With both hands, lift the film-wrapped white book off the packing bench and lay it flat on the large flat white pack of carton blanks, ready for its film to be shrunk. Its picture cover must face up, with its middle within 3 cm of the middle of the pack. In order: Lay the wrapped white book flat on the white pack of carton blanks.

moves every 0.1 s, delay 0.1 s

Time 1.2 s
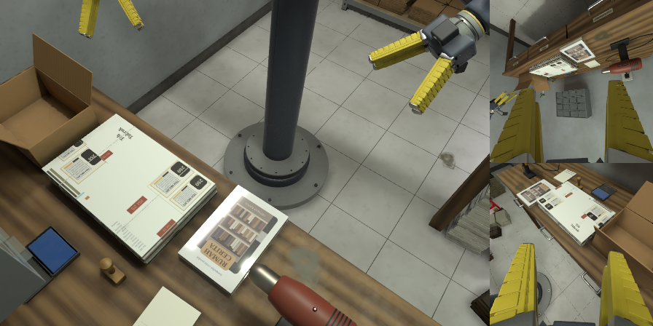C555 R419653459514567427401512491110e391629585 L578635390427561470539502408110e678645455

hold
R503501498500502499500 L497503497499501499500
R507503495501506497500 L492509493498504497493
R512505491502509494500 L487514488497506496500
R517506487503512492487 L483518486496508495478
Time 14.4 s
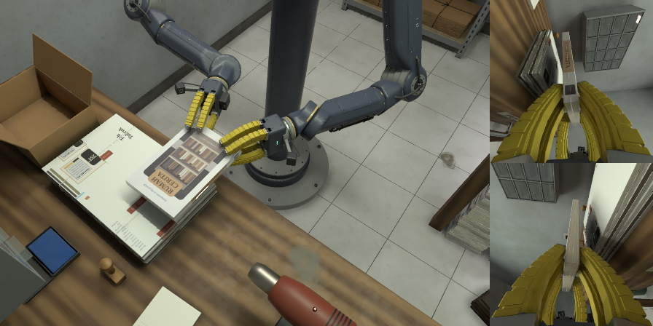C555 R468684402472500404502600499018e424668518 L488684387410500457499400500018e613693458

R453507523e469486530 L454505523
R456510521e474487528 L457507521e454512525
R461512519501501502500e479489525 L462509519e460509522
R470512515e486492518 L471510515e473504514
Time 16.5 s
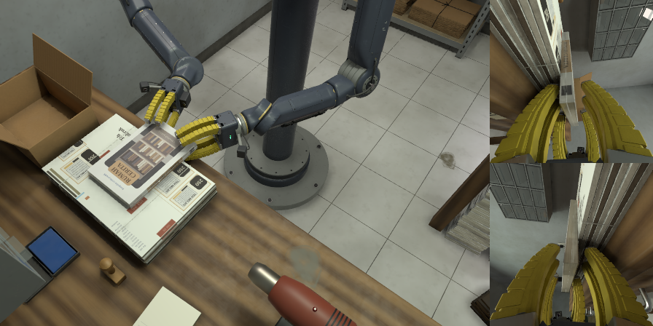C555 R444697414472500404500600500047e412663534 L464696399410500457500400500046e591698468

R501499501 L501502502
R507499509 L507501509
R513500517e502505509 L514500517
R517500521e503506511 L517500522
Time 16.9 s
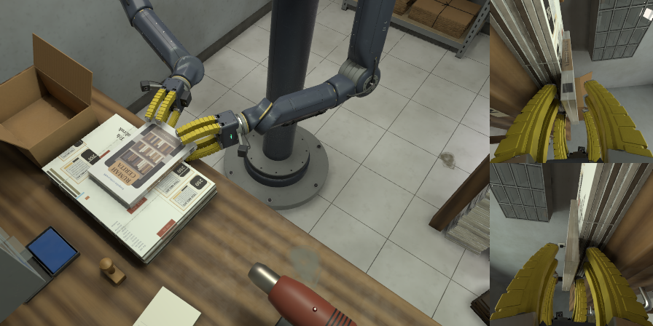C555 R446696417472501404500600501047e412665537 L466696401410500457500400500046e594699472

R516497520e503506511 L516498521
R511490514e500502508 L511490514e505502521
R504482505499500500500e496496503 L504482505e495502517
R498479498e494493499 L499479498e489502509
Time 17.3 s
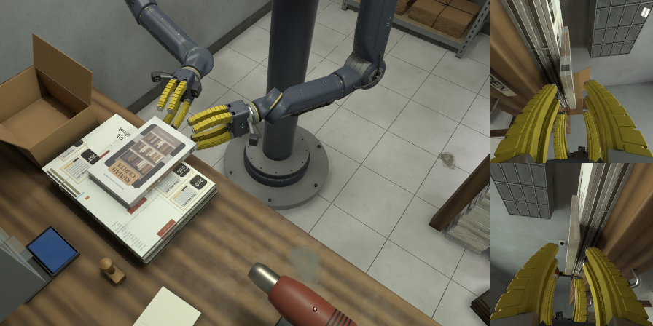C555 R452695424472501404500600501047e413666540 L471695408410500457500400500046e597700480

R496482495e494493497 L497482495
R492490489e495493494 L492489490
R487497484e496493490 L487496484
R484499480 L484500480
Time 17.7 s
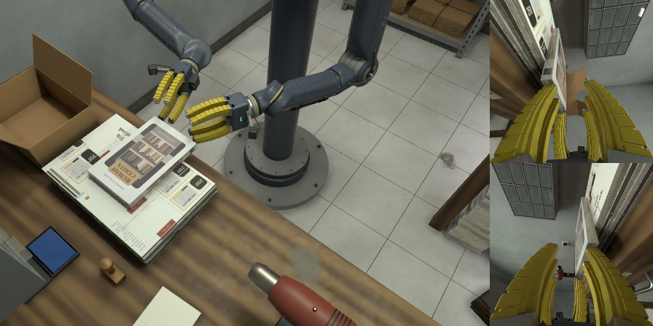C555 R449687421472500404500600500047e410662538 L469687405410500457500400500046e591700479

R484500479 L483500479
R485500481 L485500481
R489500486 L489500485
R494500492 L494500492
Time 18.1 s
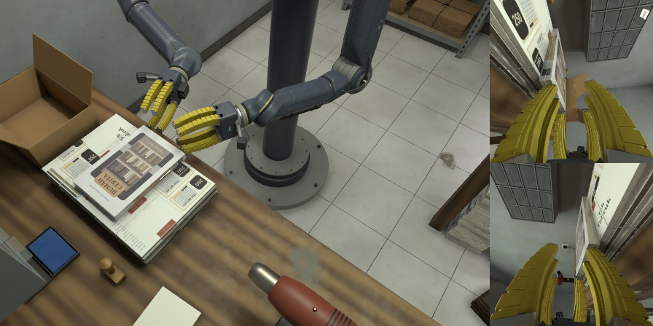C555 R442687412472500404500600500047e409660533 L462687397410500457500400500046e585699471

hold
hold
hold
R506496509500500500540e498499504 L507497508500500500540
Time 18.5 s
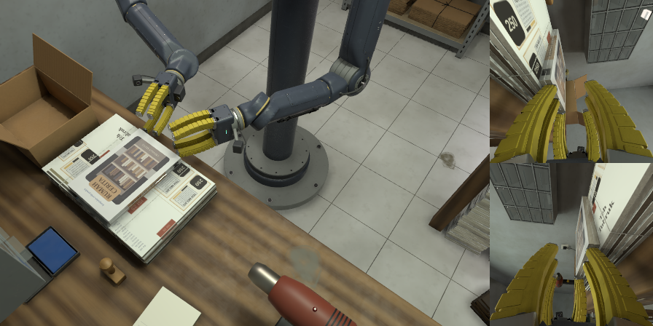C555 R441687411472500404500600500047e409659533 L461687396410500457500400500046e584699470

R512492519500500500540e497500510 L515492516500500500540
R515484527500500500540e496500516 L523484521500500500540
R514477530500500500540e494499519 L526477522500500500540
R512472531500500500540e493497520 L527472520500500500540
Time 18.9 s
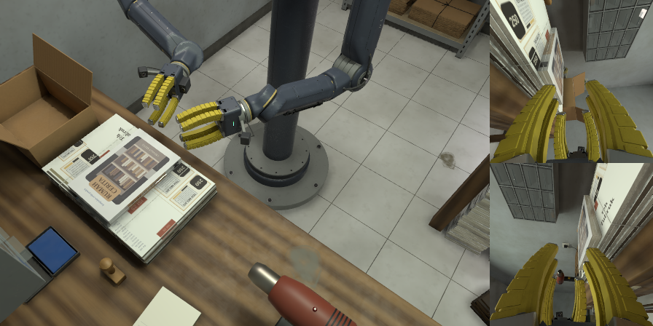C555 R446683418472500404500600500051e407659537 L467684401410500457500400500056e588700477

R509470529500500500540e492495518 L526470516500500500540
R506473523499500500534e493494514 L521473511500500501528
R504479516 L515480507e502500511
R501489508 L508489503e499500508
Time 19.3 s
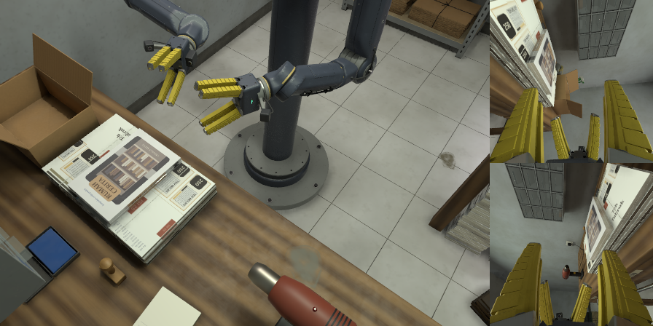C555 R450670431472501404500600500109e404657546 L479670409410500457500400499110e593700488

L502496501499500500500
hold
hold
hold
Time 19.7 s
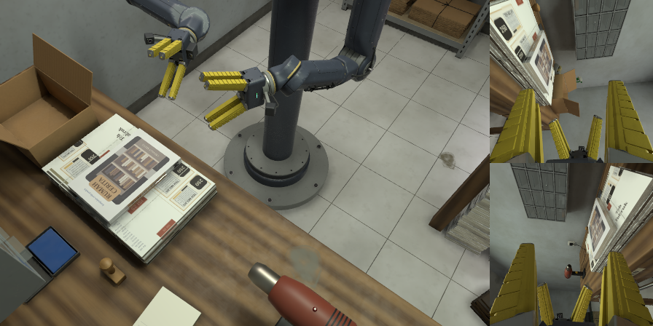C555 R450669433472500404500600500110e403656546 L480669409410500457500400500110e593700488

hold
hold
hold
hold
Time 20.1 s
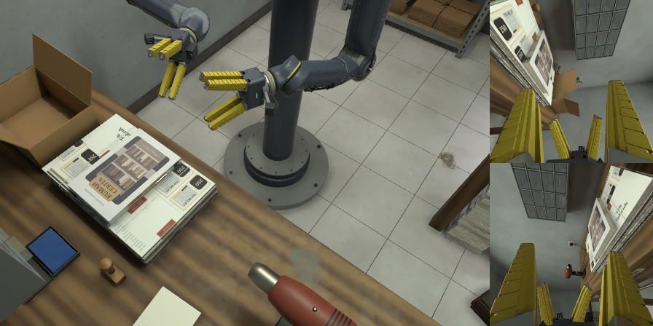C555 R450669433472500404500600500110e403656546 L480669409410500457500400500110e593700488

hold
hold
hold
hold
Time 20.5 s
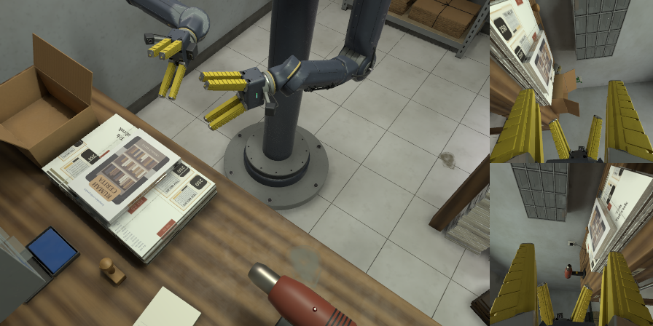C555 R450669433472500404500600500110e403656546 L480669409410500457500400500110e593700488

done
